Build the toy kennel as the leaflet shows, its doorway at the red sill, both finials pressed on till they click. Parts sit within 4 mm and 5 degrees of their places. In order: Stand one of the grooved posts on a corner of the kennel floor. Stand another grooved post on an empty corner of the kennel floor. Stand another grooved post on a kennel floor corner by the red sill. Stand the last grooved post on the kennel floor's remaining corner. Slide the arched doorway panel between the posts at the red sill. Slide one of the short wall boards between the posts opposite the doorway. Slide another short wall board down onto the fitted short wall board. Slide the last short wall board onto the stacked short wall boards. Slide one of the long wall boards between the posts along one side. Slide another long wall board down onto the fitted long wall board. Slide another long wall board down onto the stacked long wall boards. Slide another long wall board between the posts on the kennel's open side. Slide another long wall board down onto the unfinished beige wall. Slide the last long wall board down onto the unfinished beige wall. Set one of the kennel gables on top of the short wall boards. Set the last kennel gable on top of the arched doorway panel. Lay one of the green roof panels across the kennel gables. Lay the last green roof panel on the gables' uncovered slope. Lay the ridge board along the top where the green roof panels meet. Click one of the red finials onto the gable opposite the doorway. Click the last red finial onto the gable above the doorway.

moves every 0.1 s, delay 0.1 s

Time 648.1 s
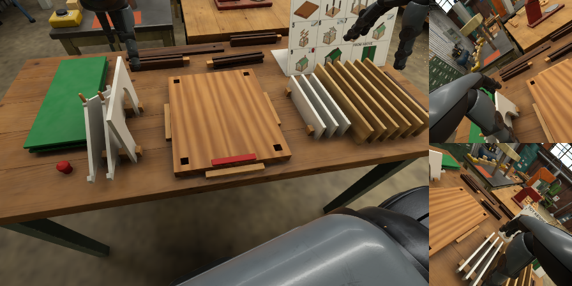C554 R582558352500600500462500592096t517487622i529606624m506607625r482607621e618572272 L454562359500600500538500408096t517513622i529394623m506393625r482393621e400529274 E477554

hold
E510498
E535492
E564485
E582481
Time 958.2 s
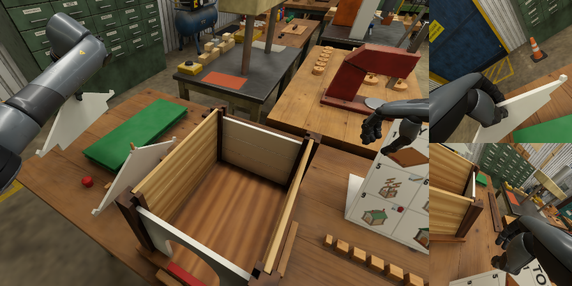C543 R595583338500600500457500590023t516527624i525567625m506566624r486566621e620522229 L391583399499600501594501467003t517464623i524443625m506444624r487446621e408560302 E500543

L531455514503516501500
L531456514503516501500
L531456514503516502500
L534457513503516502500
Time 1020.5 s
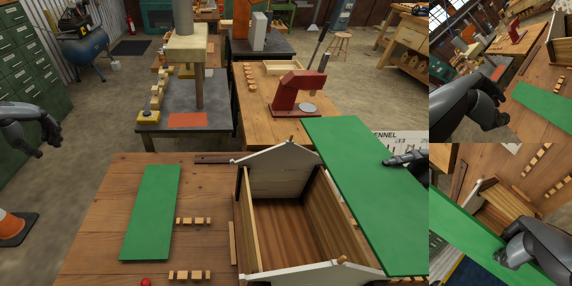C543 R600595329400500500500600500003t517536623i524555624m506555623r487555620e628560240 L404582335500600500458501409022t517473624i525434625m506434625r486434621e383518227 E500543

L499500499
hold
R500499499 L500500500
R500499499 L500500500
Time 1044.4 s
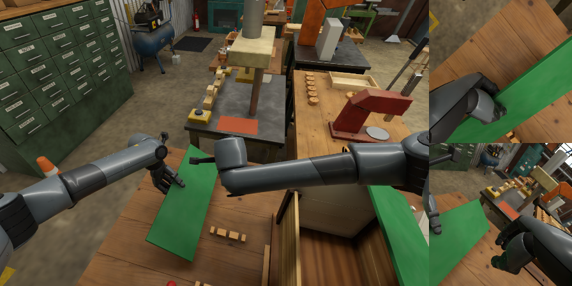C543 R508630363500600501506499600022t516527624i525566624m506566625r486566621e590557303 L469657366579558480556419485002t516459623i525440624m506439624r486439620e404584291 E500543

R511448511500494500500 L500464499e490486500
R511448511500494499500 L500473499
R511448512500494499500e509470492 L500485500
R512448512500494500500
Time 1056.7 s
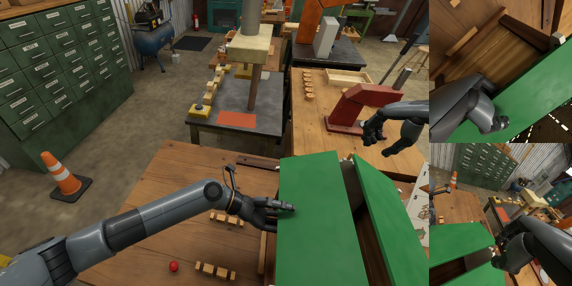C543 R594582337500600500457500590022t516527624i525566624m506566625r486566621e622526228 L550625319591465476466406507019t514475623i525439624m506441624r486439620e422609281 E500543

hold
hold
L496504500
L491507501
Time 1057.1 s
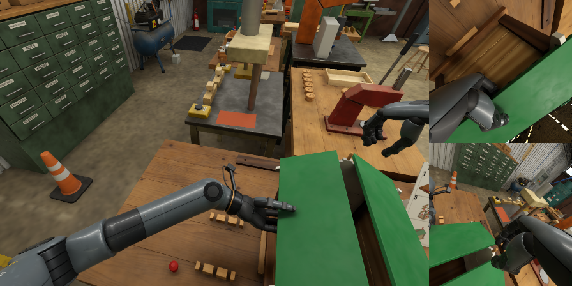C543 R594582337500600500457500590022t516527624i525566624m506566625r486566621e621526228 L549626319591465476466406507016t514473624i525439624m506441624r486439620e421609281 E500543

L488509503
L488509503
L486510504
L484510504i500501500
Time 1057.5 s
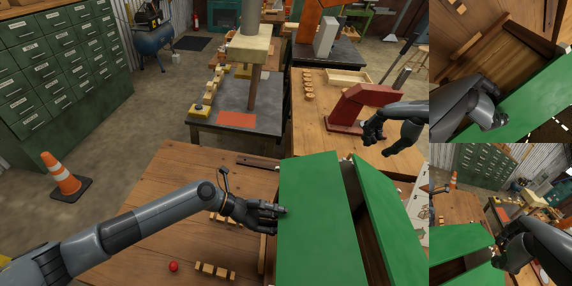C543 R594582337500600500457500590022t516527624i525566624m506566625r486566621e621526228 L544630320591465476466406507017t514473624i525439624m506439625r486439620e419609278 E500543

L483510504
L484509504t500501500
L490505503
hold
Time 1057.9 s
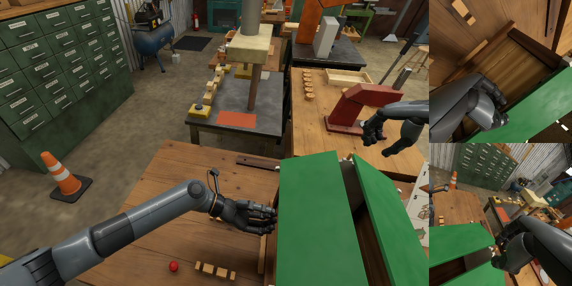C543 R594582337500600500457500590022t516527624i525566624m506566625r486566621e621526228 L538634322591465476466406507017t514473624i525440624m506439625r486439620e417610276 E500543

hold
hold
L495490501
L490478502
L489466502
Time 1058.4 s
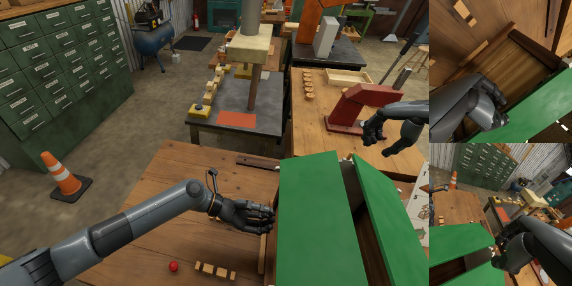C543 R594583337500600500457500590022t516527624i525566624m506566625r486566621e621526228 L536631322591465476466406507018t514474624i525440624m506439625r486439620e414608276 E500543

L492457502
L496452501e486481511
L499449500
L501449500
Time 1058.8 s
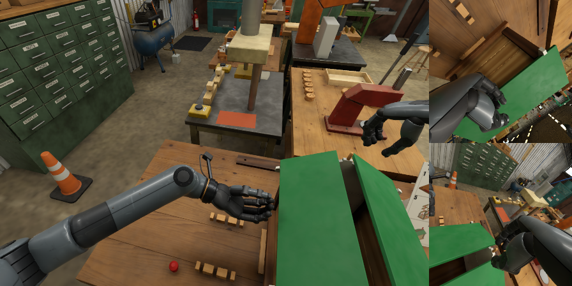C543 R594583337500600500457500590022t516527624i525566624m506566625r486566621e621526228 L533612323591466476466406507018t514474624i525440624m506439625r486439620e408601280 E500543

L501450500
L500451500
L499454499
L499463500
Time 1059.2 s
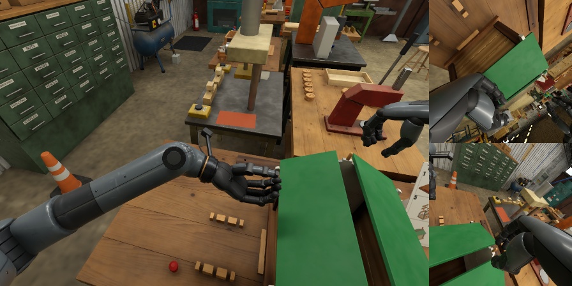C543 R594583337500600500457500590022t516527624i525566624m506566625r486566621e621526228 L533591323591466476466406507018t514474624i525440624m506439625r486439620e405594285 E500543

L500473500
L501486500
hold
hold
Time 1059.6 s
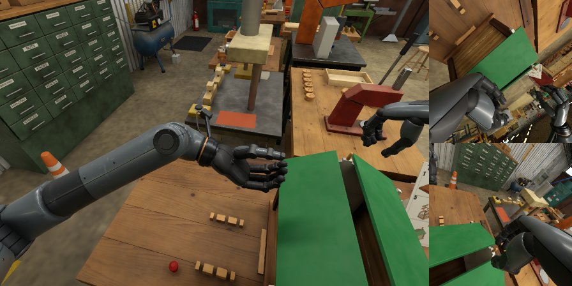C543 R594583337500600500457500590022t516527624i525566624m506566625r486566621e621526228 L534581323591466476466406507018t514474624i525440624m506439625r486439620e405591287 E500543

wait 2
L499500500
L499501500
L499501500
hold
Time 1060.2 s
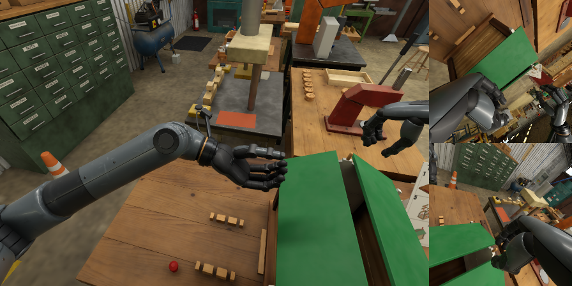C543 R594583337500600500457500590022t516527624i525566624m506566625r486566621e621526228 L533582323591465476466406507018t514474624i525440624m506439625r486439620e405591287 E500543

hold
B500500499
B502500492
B506500479
R501500500 B511500463
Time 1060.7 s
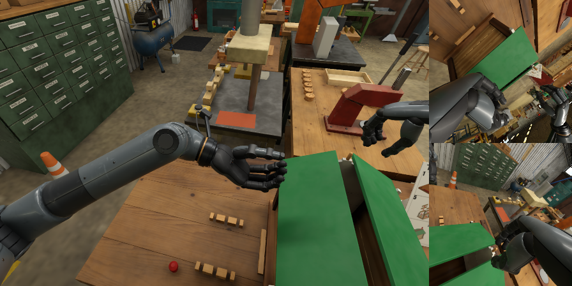C543 R594582337500600500457500590022t516527624i525566624m506566625r486566621e622526227 L533582323591465476466406507018t514474624i525440624m506439625r486439620e406591289 E500543

B516499450
R503501501 L503501502 B520499439
B522499432
L502500500500501500500 B523498428
